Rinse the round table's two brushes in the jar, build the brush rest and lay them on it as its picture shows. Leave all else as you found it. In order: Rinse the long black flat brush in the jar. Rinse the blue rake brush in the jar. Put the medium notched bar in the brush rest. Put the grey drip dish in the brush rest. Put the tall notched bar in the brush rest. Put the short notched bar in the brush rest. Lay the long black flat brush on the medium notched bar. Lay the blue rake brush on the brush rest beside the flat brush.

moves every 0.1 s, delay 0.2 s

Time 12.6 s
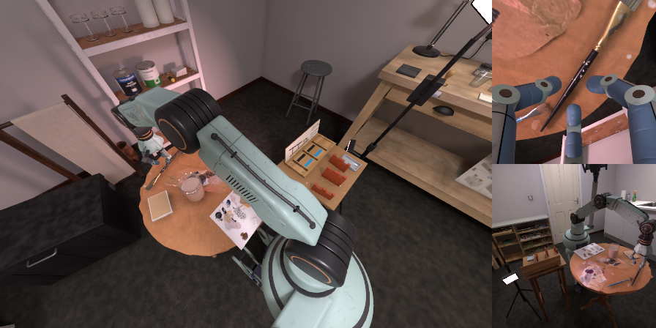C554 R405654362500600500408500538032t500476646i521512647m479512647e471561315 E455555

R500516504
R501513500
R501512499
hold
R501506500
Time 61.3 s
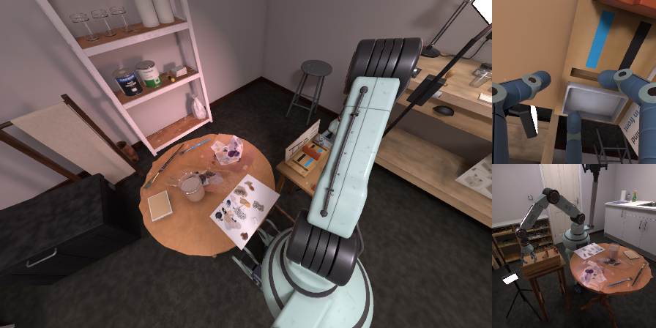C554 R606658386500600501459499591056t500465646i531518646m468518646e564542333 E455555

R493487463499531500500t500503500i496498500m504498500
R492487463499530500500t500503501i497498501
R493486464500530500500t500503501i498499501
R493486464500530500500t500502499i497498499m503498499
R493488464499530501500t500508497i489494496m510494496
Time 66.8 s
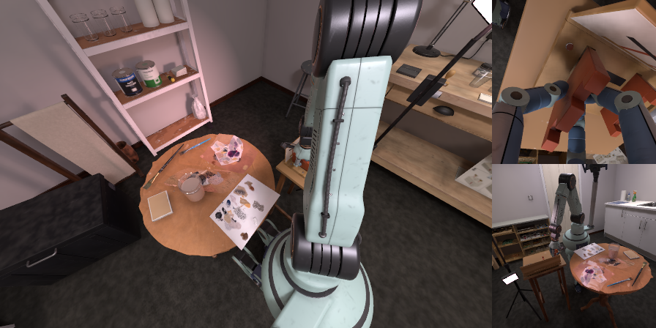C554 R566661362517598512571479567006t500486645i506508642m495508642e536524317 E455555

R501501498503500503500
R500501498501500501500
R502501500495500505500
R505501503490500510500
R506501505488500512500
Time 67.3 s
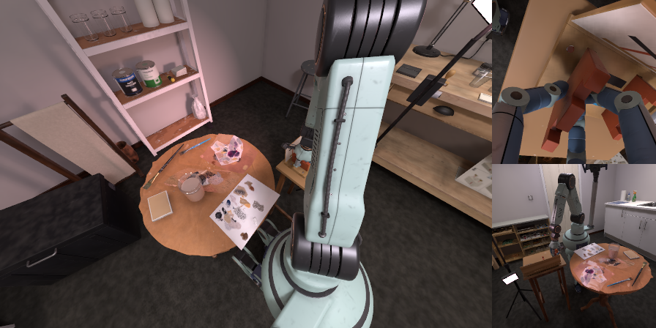C554 R565661361513598515572480567006t500486645i506508642m495508642e537523317 E455555

R505502504489500511500
R503503503493500507500
R502504501
R501505500
R500505500
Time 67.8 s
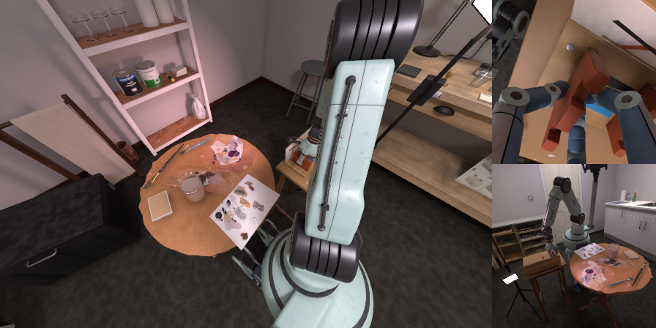C554 R567662363495600498573505568006t500486645i506508642m495508642e544528323 E455555

R500504500
hold
hold
R500501500t500511494i490492493m509492493
R500500500t500499500i499500500m501500500
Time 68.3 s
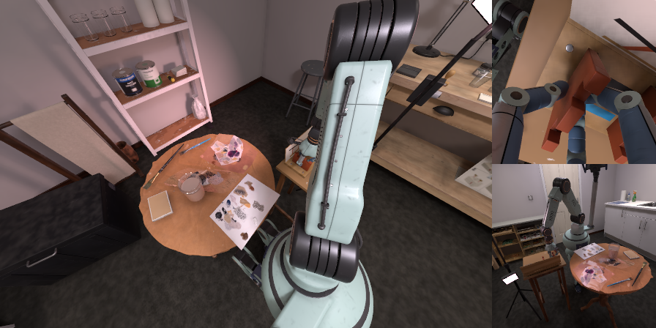C554 R567664363495600498573505568006t500486645i506508642m495508642e545529324 E455555

Rt500498500i502501500m498501500
Rt500496500i503502500m497502500
Rt500492500i509504501m491504501
Rt500490501i511504503m489504503
Rt500494500i511503503m489503503
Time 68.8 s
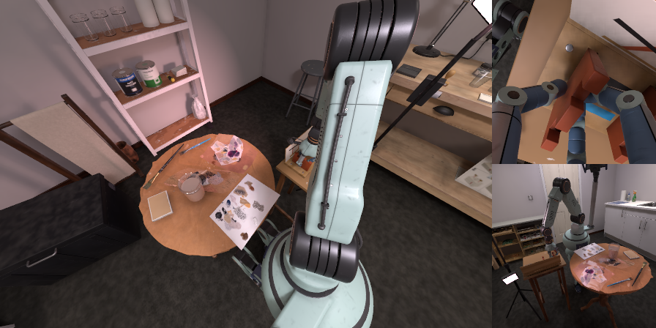C554 R567664363495600498573505568011t500482646i508509643m493509643e545529324 E455555

Rt500498501i508501503m492501503
Rm495501501
Ri503500501m497500501
Rm498500501
hold
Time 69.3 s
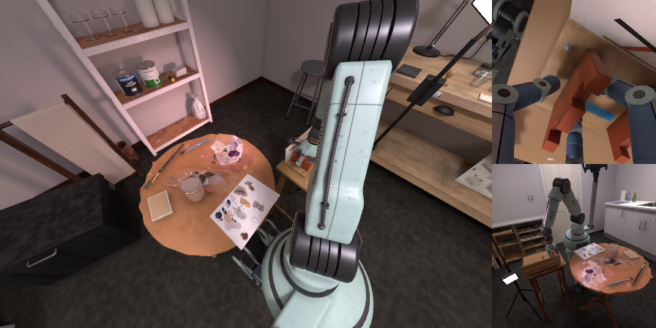C554 R567664363495600498573505568033t500474647i520512646m480513646e545529324 E455555

Rm499500500
hold
hold
hold
R500483500
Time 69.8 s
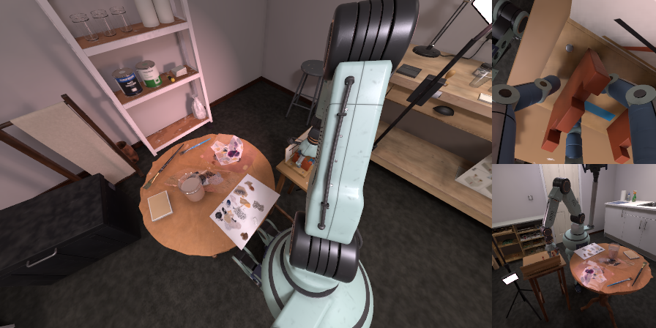C554 R567664363495600498573505568035t500475647i522512647m478513647e545529324 E455555

R501467498
R504463491
R508469482500498500500
R514481469500496499500
R519493457500495498500
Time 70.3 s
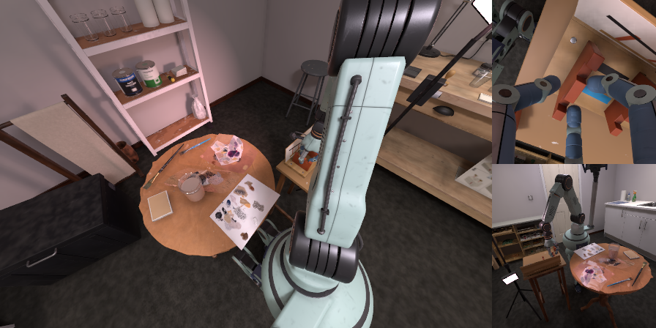C554 R568653361495600498573505568035t500475647i522512647m478513646e543523316 E455555

R521498451501494498500
R521500451501494498500
R519505456500495498500
R516509463500495498500
R509507479
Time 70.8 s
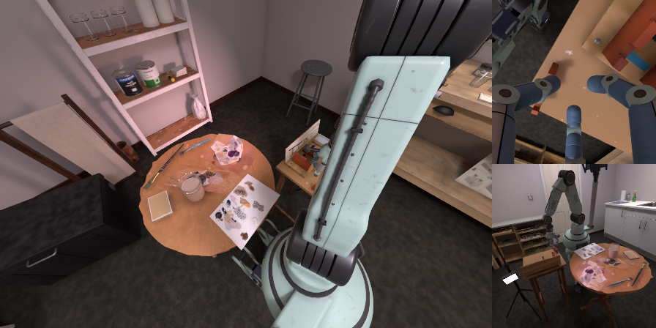C554 R578648339498600500566501575035t500475647i522512647m478513646e542516303 E455555

R503503493
hold
hold
R500500500
R502504499
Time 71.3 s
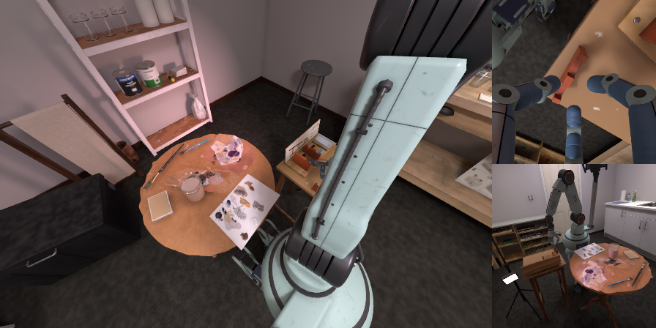C554 R582650328499600500563500578035t500475647i522512647m478513646e545515301 E455555

R507519497500499499500
R509531495
R506532497500499500500
R501525498
R499513499
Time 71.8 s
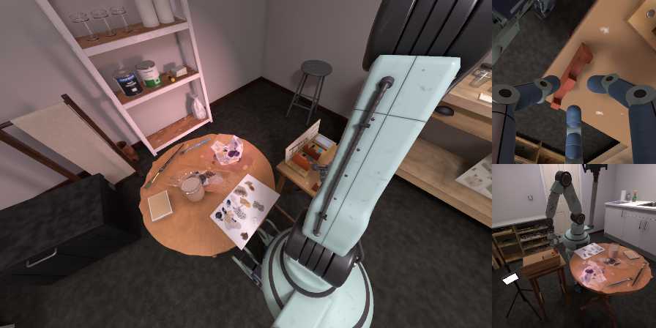C554 R584658327500600500562500578035t500475647i522512647m478513646e550518307 E455555

hold
R500500500
Rt500509500i493496500m507496500
Rt500513500i490494500m510494500
Rt500513500i489494500m510494500
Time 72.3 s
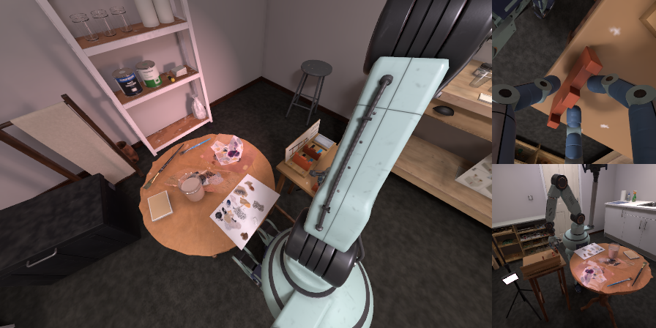C554 R585665327500600500562500579035t500475647i522512647m478513646e555522312 E455555

Rt500506500i495497500m505497500
Rt500500499i501500500m505497500
Rt500509495i491494495m508494495
Rt500518491i481488488m518489489
Rt500525486i474483481m524485482
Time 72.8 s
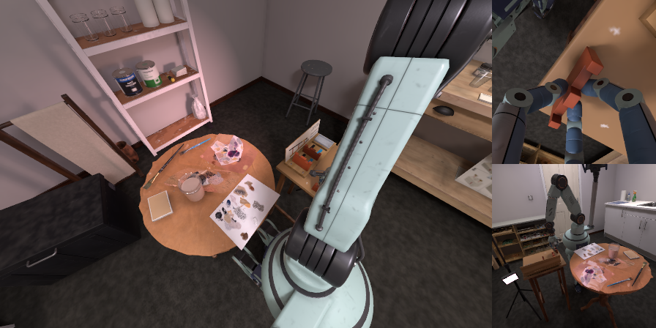C554 R585665327500600500562500579017t500484648i514509648m486509648e555522312 E455555

Rt500526485i475483480m525484480
Ri481483483m519484484
Rt500524486i482483484m517484485
Ri483483485m516484486
Rt500523487i484483486
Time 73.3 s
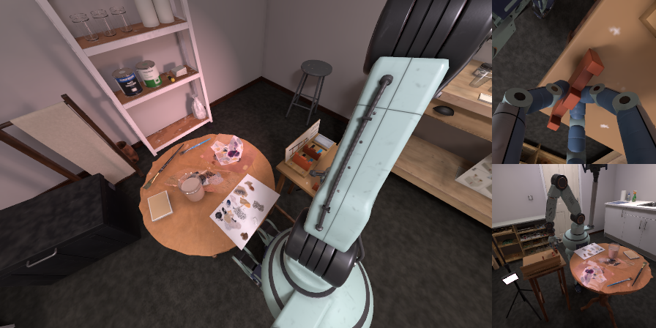C554 R585665327500600500562500579007t500486647i505508644m494508644e555522312 E455555

R500494500
R500477500m515483487
R501461502
R502457510t500522487i485482486m514483487
R504463522501501499500
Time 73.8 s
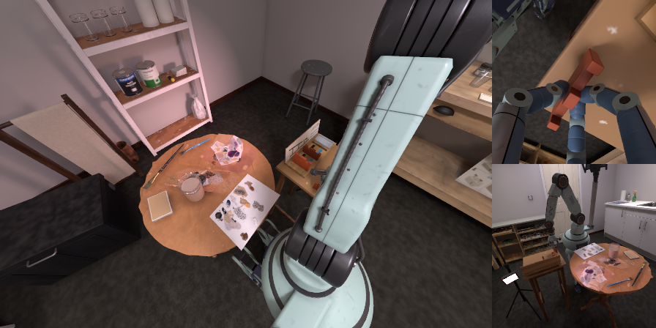C554 R584660327500600500562500579007t500486647i506508644m494508644e552520308 E455555

R508478541502503497500i486482487
R510491556503503496500
R511498562503503496500
R511500562504503495500t500523487m513483488
R511501563504503495500
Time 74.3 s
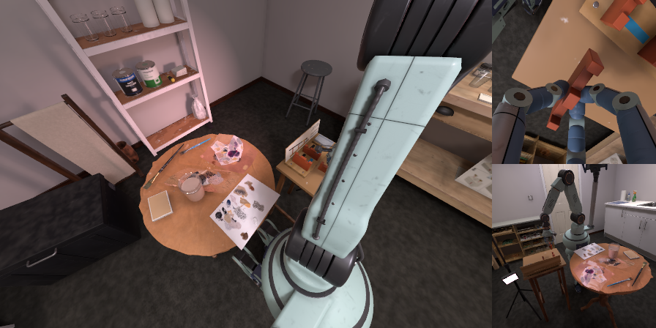C554 R588644344504600503564495577006t500486647i506508644m494508644e545516303 E455555

R511501563504503495500
R511501563504503495500i487482488m512483488
R510505558504503496500
R508515546504502497500
R506524531503501498500
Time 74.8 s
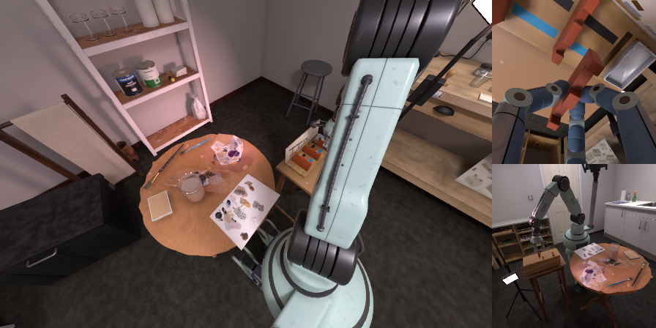C554 R595644378513599507568485572006t500486647i505508644m494508644e549526319 E455555

R503531515i489482488m511483489
R500530504501500499500
R499517500i489482489
R500505499m510483490
Ri490482489
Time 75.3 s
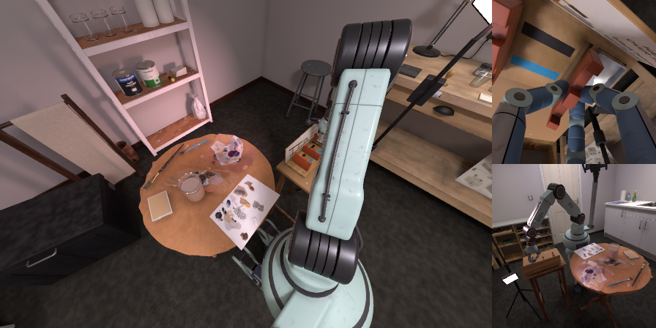C554 R598657393517598510569481570006t500486647i506508644m494508644e554538332 E455555

hold
R500501500
R500503500
R501505500i491482490m509483491
R501506500
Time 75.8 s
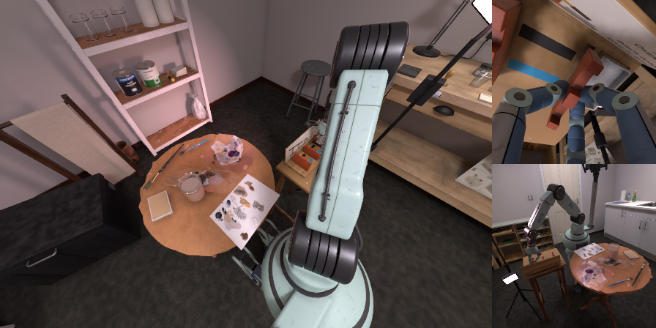C554 R598658393517598510569480570006t500486647i506508644m494508644e554538332 E455555

R500505500
R499502501
R499500501t500523487i492482491m507483492
R500501500502500502500
R501502498504500504500
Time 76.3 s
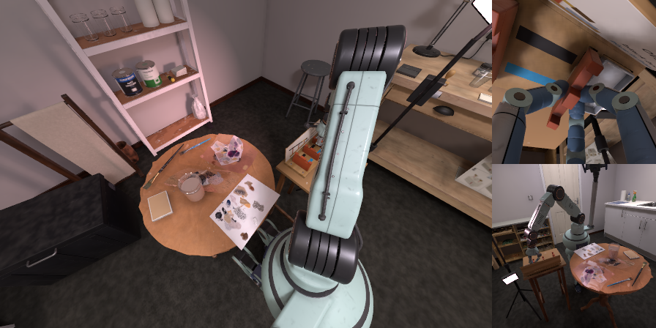C554 R598661393517598510569480570007t500486647i506508644m493508644e554540333 E455555

R500501497i493482491m506483492
R500500498499500502500t500522487i494482491m506484492
R502501501494500506500i495482492m505484493
R505501504490501511500
R506502505488501512500
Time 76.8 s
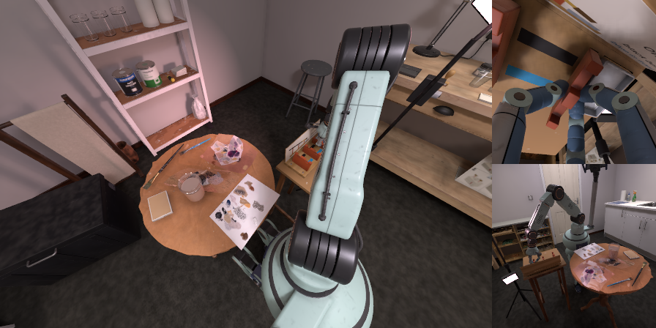C554 R598661393513598513570481569007t500485647i506508644m493507645e556539333 E455555

R505503504489500511500
R503504502
R501505500498500502500
R500505500
R501506500
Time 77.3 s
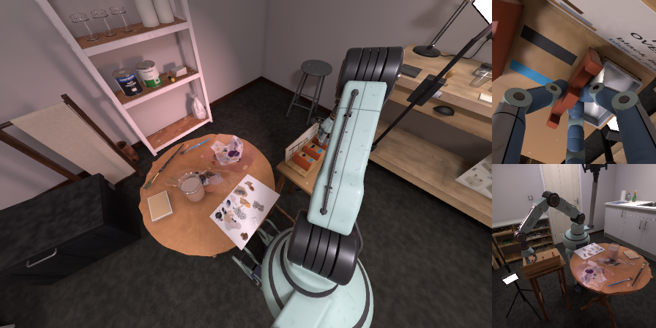C554 R599662394495600496571506570007t500485647i506507644m493507644e564549338 E455555

hold
R500501499t500524486i494482492m506484492
hold
hold
Rt500517491i494490494m506491495
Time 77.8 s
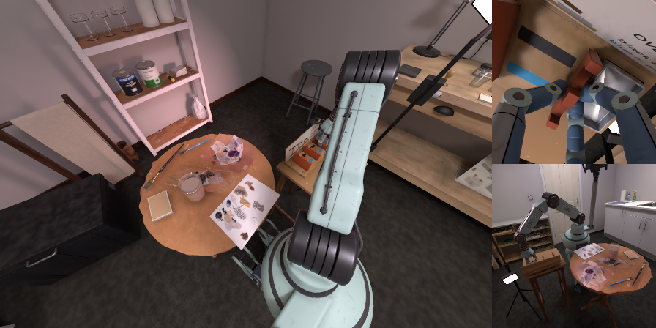C554 R600664394495600496571507570007t500485647i506507644m493507644e564550339 E455555

R500500500t500504498i499497499m501497499
Rt500498500i501501500m499501500
Rt500496500i503502500m496502500
Rt500494499i507503500m493503500
Rt500489499i515506501m485506501
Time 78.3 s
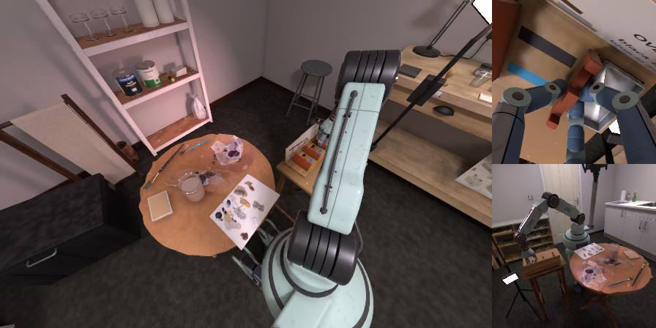C554 R600664394495600496571507570009t500483648i507508645m493508645e564550339 E455555

Rt500492500i514504502m487504502
Rt500496500i509503502m491503502
Ri506501502m495501502
Ri505501501m496501501
Ri505501501m496501501
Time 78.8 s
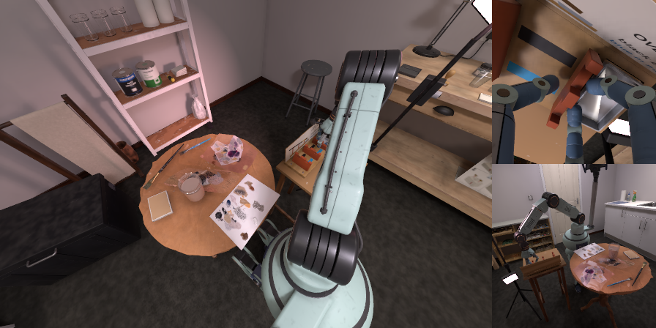C554 R600664394495600496571507570033t500473647i520512646m480512646e564550339 E455555

Rt500501500
Rm497501501
Ri503501501
R500497500
R500481500
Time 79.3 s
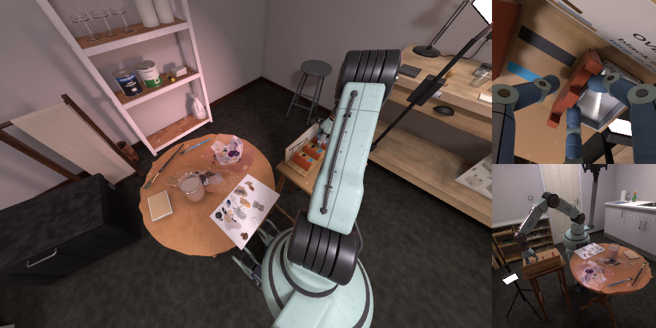C554 R600663394495600496571506570036t500474647i523513646m477513646e564550339 E455555

R500464500i499500500m500500501
R500458500i498500500m501500500
R497458499500499500500t500501499i498500499m502499499
R486462497500496500500t500506498i493496497m508496497
R472468494500492500500t500501500i499500500m502499500
